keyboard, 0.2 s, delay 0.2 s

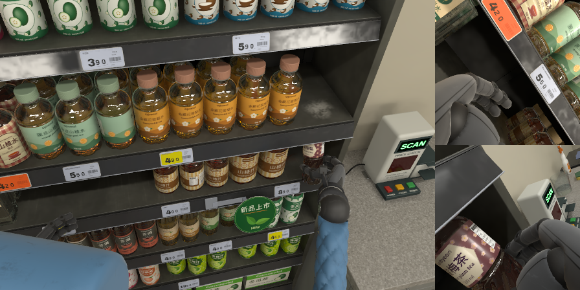R 292 789 713, -44 41 80, 89 7 45, 47, tips 17 13 124, 26 77 125, 6 77 124, -15 77 121. L -308 753 453, 82 -9 57, 57 0 -82, 82, tips 17 3 124, 28 -96 124, 6 -96 125, -17 -96 121. Camera 858, 1 71 70, 100 -2 0

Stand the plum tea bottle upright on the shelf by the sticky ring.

R> a4 f1 w18 i6 j1 x15
